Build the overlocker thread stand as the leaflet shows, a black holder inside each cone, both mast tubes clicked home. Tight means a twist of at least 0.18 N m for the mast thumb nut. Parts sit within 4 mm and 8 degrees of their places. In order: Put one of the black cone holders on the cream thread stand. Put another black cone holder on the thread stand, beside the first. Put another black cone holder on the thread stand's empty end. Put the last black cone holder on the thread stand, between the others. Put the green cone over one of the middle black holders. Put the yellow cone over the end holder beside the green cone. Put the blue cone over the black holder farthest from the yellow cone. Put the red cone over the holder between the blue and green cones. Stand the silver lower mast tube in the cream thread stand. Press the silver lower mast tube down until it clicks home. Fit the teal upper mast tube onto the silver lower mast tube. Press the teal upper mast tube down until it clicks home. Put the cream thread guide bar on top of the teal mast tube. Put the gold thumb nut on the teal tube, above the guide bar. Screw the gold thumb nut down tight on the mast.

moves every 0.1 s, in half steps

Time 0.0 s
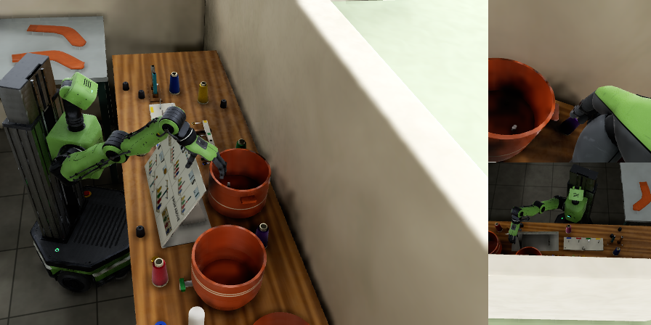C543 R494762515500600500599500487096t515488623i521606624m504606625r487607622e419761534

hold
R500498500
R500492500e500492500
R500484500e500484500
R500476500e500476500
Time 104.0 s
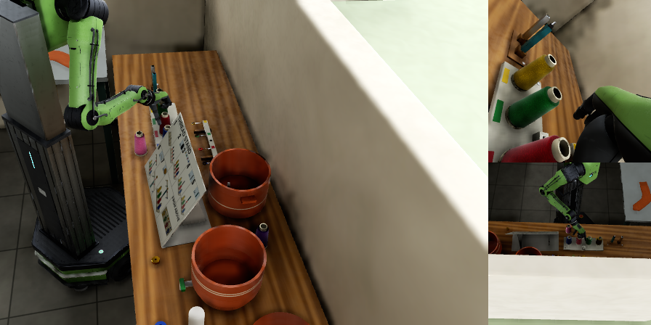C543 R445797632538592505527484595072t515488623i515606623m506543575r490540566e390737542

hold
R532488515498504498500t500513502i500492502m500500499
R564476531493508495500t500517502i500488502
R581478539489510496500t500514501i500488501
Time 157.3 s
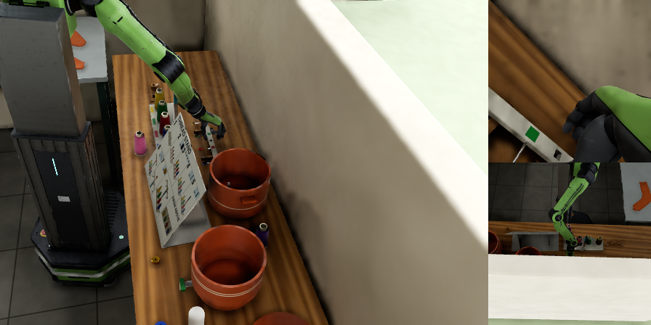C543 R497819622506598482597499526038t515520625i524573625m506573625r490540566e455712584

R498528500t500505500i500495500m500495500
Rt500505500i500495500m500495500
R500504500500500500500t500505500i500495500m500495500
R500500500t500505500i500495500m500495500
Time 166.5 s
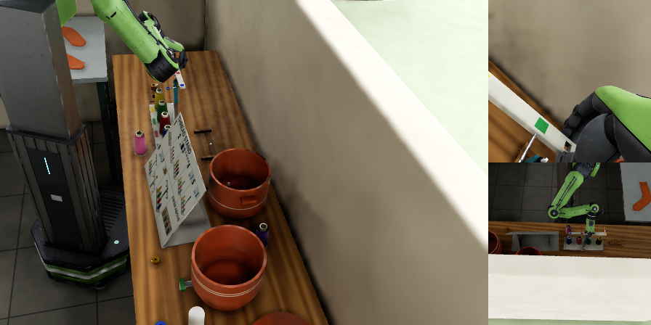C543 R456748646512598482596493526016t516531624i524562625m509562625r489543556e451706579

R498502500500500500500
R497514497498502502500
R496526493499502504500m502484492
R497530495499502506500
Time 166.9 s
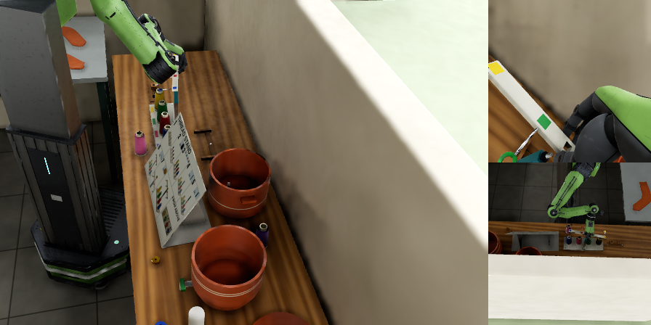C543 R455752645510598481597495525015t519531624i523563625m505560624r489543556e450707578

R500528498501500506500
R500524500t501537482
R500520500501500504500
R500516500
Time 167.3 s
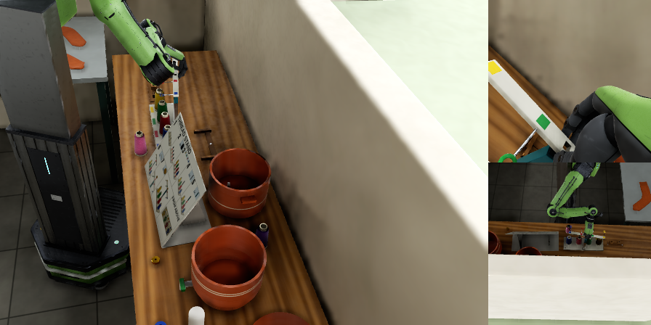C543 R455757645506598482597498525015t519531624i524562625m507560625r489543556e448708576

R500516500500500502500
R500516502500500502500t500537483
R500514500498500502500
R498508500
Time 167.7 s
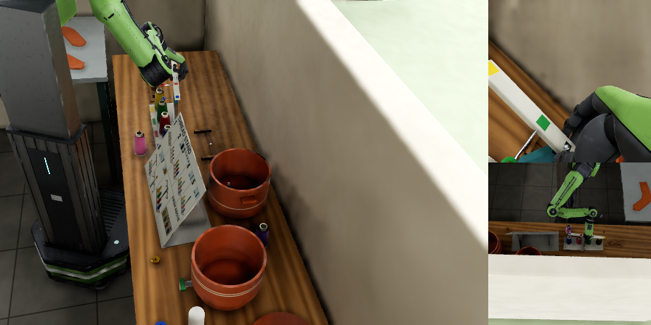C543 R455760645505598481597500525016t518531624i524562625m507561625r489543556e447709576

hold
hold
hold
R500504500
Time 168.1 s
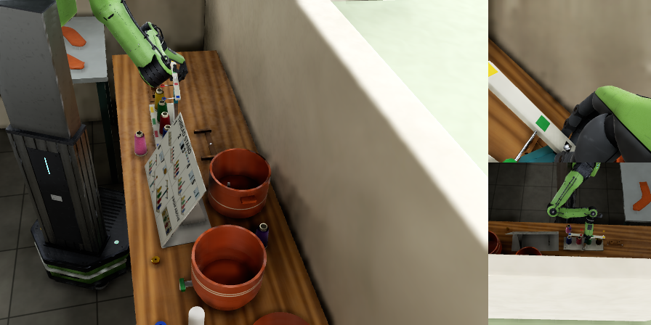C543 R455761646504598481597500525016t518531624i524562625m507561625r489543556e446709576

R500506500500500502500
R500506500t500537482i497482493
R500506500
hold
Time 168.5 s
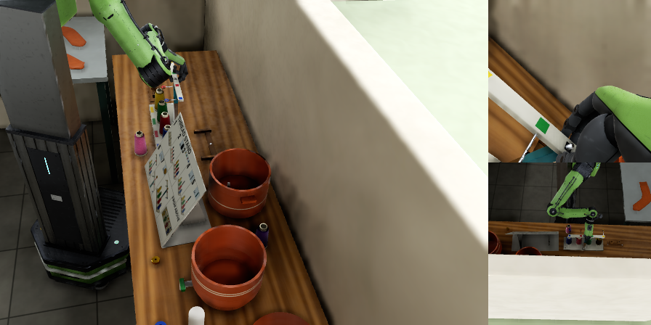C543 R455762646504598481597501525016t515531624i524562625m507562625r489543556e446710575

hold
Rt503536483m498482491
hold
Rt502528488i498487495m498486493
R500502500t500510497i499495499m499495498
Rt500499500i500501500m500501500
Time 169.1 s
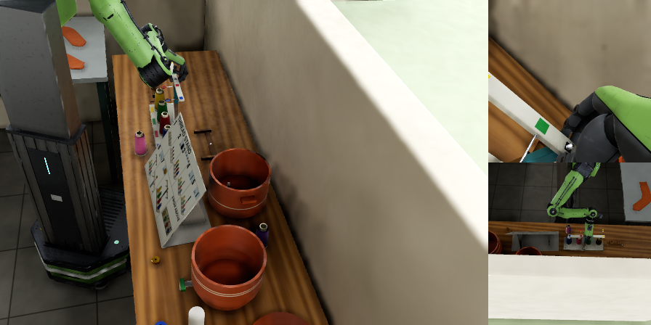C543 R455762646504598481597501525017t515530624i524562625m507562625r489543556e446710575

Rt500498500i500502500m501502500
R500500498t500498500i500503500m500503500
R500498498t500497500i500504500m500504500
R500494500t500495500i500505500m500505500r500499503
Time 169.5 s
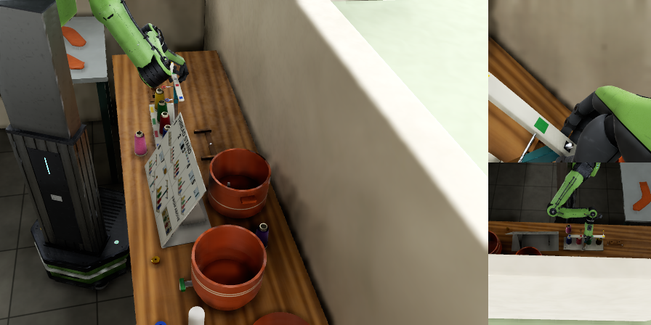C543 R455762645504598481597501525023t515527624i524566625m507566625r489543556e446710575

R500474500501500496500t500489500i500512500m499511500r501498506
R500454502500500492500t500491500i500509500m499509500r501497507
R507454513502504491500r500499505
R516462525506508492500r500500504
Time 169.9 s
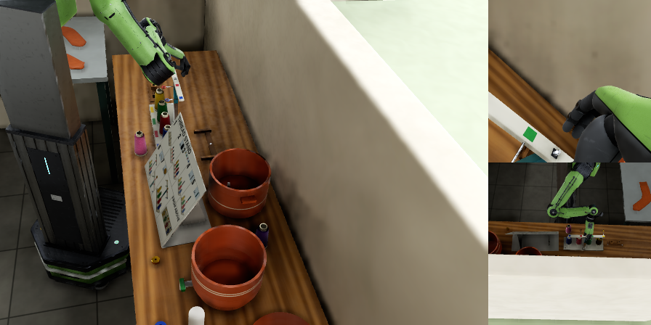C543 R456754647508598482597496524044t515518624i524576625m507576625r490540563e449708578

R530482534506512492500
R537500535505512495500i499500500
R526506523503508497500
hold
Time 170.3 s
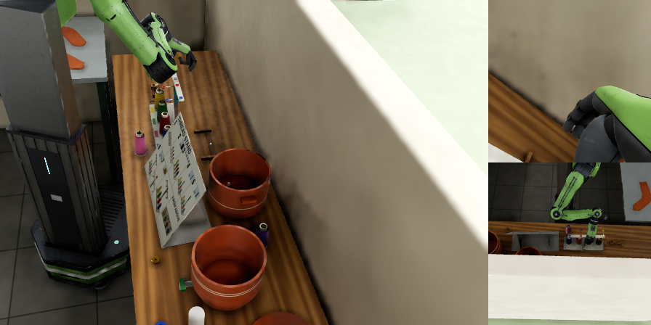C543 R462753653511598486598492516045t515517624i524576625m507577625r490541566e450710584

hold
hold
hold
hold
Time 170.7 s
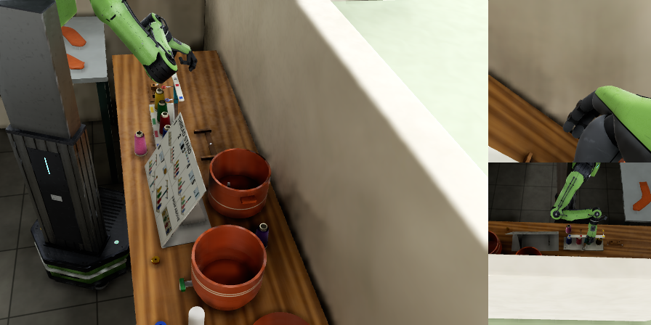C543 R462753653511598486598491516045t515517624i523576625m507577625r490541566e450710583

B500500496
B500500489
B500500480
B500500473
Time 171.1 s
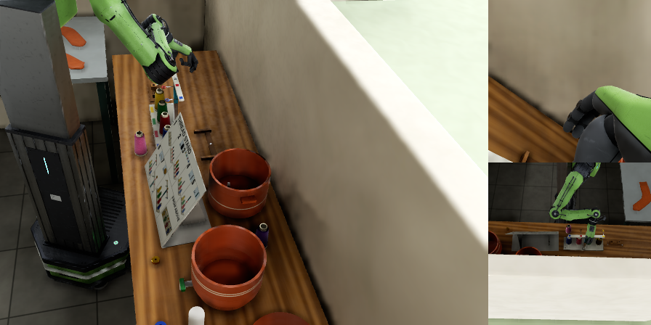C543 R464753650510598485599491513045t515517624i523576625m507577625r490541566e449710580

R500500498 B500500466
B500500458
B500500451
R500500498 B500500446
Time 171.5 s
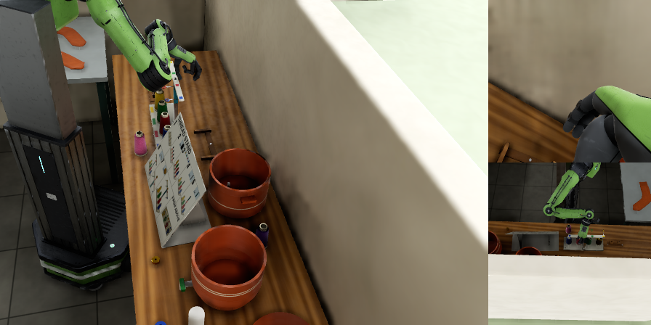C543 R469753635509598484600491500045t515517624i523576625m507577625r490541566e446710568

B500500441
B500500436
B500500430
B500500426
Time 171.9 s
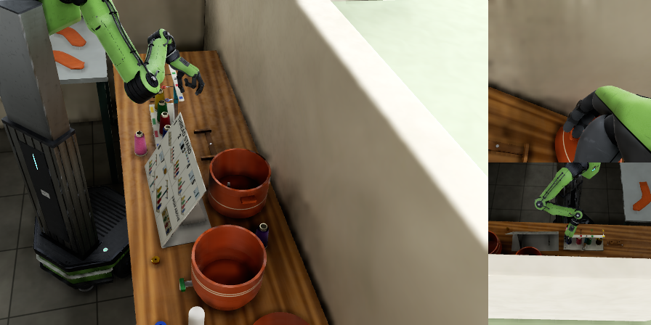C543 R473753610505598483598491481045t515517624i523576625m507577625r490541566e437710549

B500500423
B500500421
B500500419
B500500418
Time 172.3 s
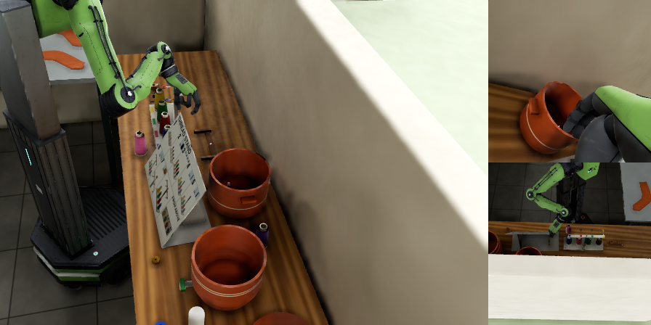C543 R471753580501598482590491458045t515517624i523576625m507577625r490541566e422710529

B500500418
R500500498 B500500418
B500500419
B500500421
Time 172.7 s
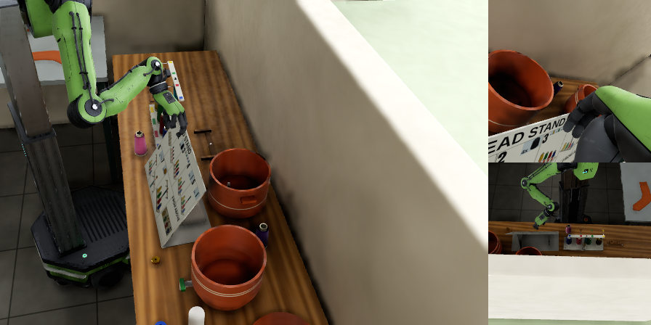C543 R462753549497598482577491437045t515517624i523576625m507577625r490541566e402710512

B500500425
B500500428
B500500432
B500500436
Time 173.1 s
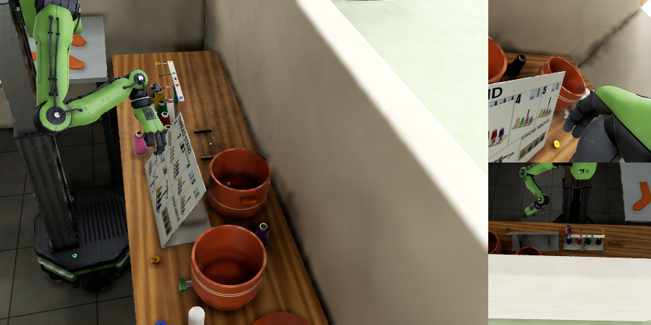C543 R448753525493598484561491421045t515517624i523576625m507577625r490541566e381710502

B500500442
R500498502 B500500448
B500500455
R502500502 B500500461
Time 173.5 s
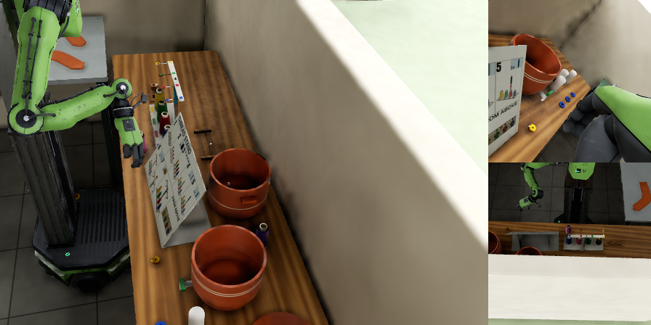C543 R434753510490598485547491412045t515517624i523576625m507577625r490541566e364710498

B500500468
B500500476
B500500484
B500500492
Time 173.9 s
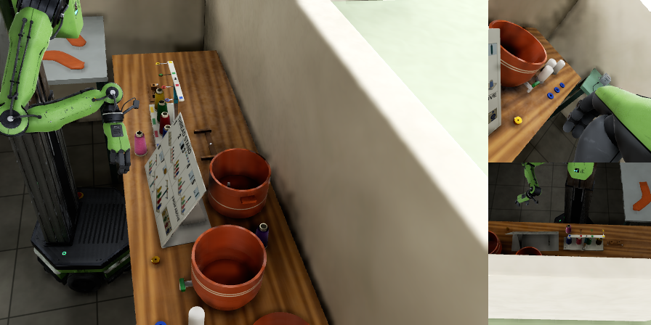C543 R427753504489598486540491409045t515517624i523576625m507577625r490541566e356710498

hold
hold
R534514476499510496500
R568526448500518492500
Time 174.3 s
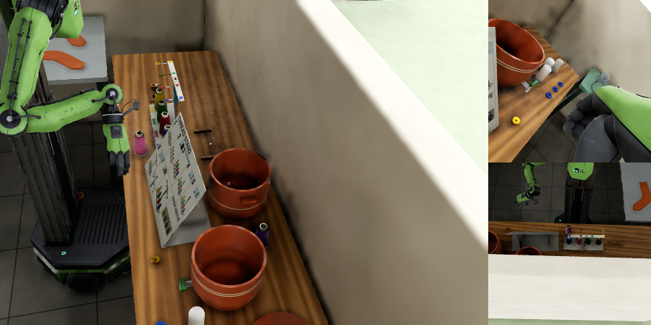C543 R429754501490598486537491408045t515517624i523576625m507577625r490541566e357711498

R580532437500520492500
R578536435501520494500
R569538433503518493500
R565542432502514491500
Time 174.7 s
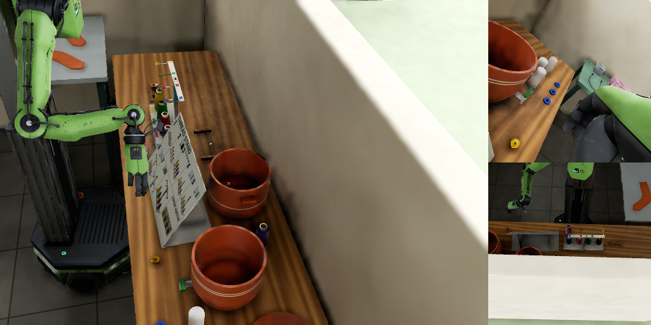C543 R446762487493599489523491403045t515517624i523576625m507577625r490541566e370716502

R558548431505512493500
R554556430505508495500
R544564433505502495500
R533574437505496495500
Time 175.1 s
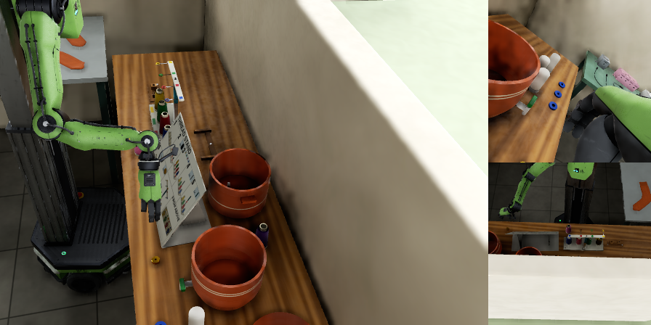C543 R458775473496600493517494402045t515517624i523576625m507577625r490541566e381718506

R518584451505488495500
R503592467505480495500
R490596484505476497500
R483592498505478497500
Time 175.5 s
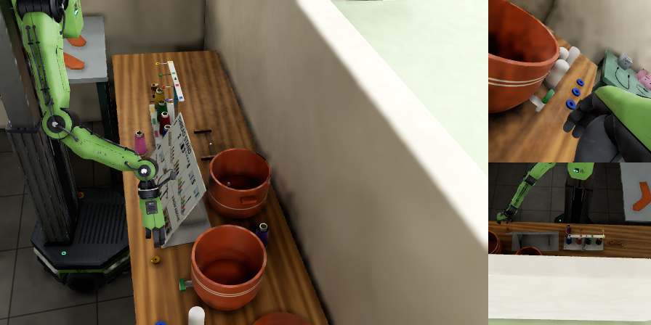C543 R459795466498600498529499404045t515517624i523576625m507577625r490541566e386720510

R486558503503486497500
hold
R498500498
hold
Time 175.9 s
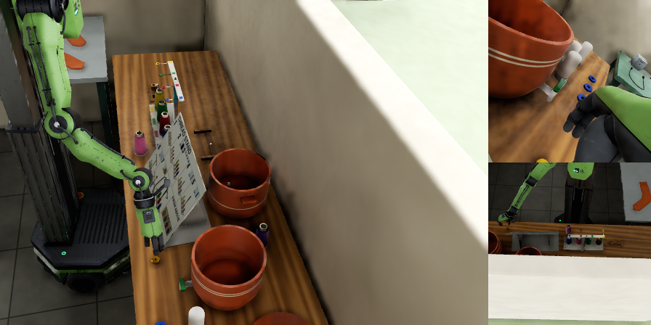C543 R458802466500600500535500406045t515517624i523576625m507577625r490541566e386721512

hold
hold
R500504500
R500518500e500518500
R500534502e498536498
